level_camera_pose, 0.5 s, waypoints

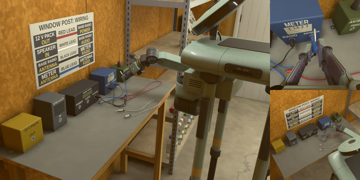R -41 575 1569, -60 67 44, 60 0 80, 14. Base. Camera 1531, 1 39 92, 100 -3 0
R490644642440567544560500580014 B500500500

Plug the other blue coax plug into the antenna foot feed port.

R506650679457588522545500589000
